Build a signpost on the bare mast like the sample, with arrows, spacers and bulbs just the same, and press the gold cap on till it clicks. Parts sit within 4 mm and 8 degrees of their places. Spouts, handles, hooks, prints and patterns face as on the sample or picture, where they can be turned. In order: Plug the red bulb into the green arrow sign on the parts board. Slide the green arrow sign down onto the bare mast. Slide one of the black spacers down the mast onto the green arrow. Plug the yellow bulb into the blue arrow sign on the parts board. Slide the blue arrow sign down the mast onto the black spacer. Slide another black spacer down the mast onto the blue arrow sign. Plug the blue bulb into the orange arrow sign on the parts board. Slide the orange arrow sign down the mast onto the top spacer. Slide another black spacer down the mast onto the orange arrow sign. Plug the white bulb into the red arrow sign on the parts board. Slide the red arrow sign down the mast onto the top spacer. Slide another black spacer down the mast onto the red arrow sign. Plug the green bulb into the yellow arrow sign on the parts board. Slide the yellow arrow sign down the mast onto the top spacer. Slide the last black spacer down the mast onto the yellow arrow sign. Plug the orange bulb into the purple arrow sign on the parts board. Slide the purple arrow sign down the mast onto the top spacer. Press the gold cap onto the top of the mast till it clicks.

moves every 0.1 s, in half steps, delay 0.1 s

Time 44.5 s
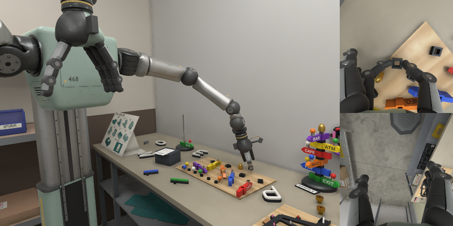C508 R452504369499600500563501577126t500425645i523574647m500574647r477574647e379422353 L597612525527596493474500403019t500521644i523413641m500484646r477412639e523495552

L455470527500490500500i500505502m500508497r500505503
L435476542500484500500i500504502r500506503
L419476552500480500500
L408474561500480500500t500494498m500509497
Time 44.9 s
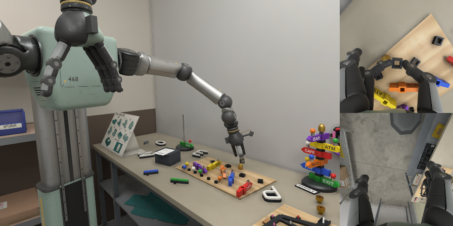C508 R452504369499600500563500577126t500425645i523574647m500574647r477574647e379422353 L586606533528596496484500401020t500521645i523419643m500484646r477418643e516489564

L400472567500478502500m500508497
L400468569500476502500t500493498i500501501m500510497r500501501
L398466569500476500500t500494498i500502501m500508497r500502501
L404466569500478500500t500493498m500510497e422460556
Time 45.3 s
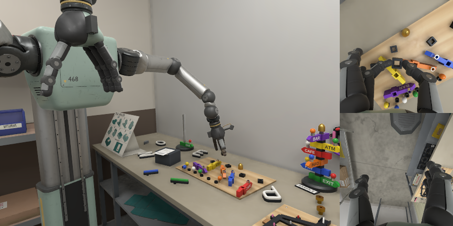C508 R452504369499600500563501577126t500425645i523574647m500574647r477574647e379422353 L565599548528596501501501400020t500521645i523420644m500484646r477420644e502479579

L404466575500478500500t500494498m500508497
L408464577498478500500
L410462581500478502500i500499499r500499500
L414460582500478502500e411456529
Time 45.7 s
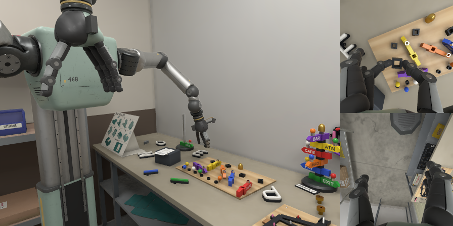C508 R452504369499600500563501577126t500425645i523574647m500574647r477574647e379422353 L547593562528596505516500401020t500521645i523422645m500484646r477422645e484469591

L420458584500480500500e407458523
L424454588500480500500e406456515
L431452594500478500500e414456506
L439452596500478500500e422458500
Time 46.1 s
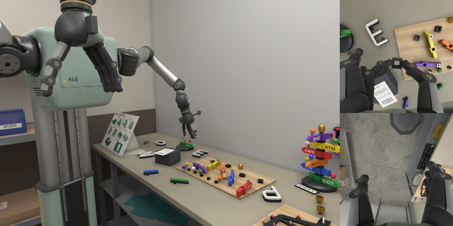C508 R452504369499600500563501577126t500425645i523574647m500574647r477574647e380422353 L528582584526596510533501406020t500521645i523421644m500484646r477420644e463459596

L445450602500478500500e430460494
L453450603500480500500e440466492
L463448603500480500500e454472491
L471446609500480500500e468476491
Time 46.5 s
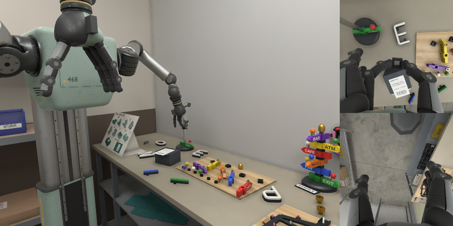C508 R452504369499600500563500577126t500425645i523574647m500574647r477574647e380422353 L518572606524596514548500412020t500521645i523421644m500484646r477420645e447450595

L477446609500482500500e482478491
L485446608500482500500e496486494
L493448604500484500500e508492498
L499456592502486500500e518498499
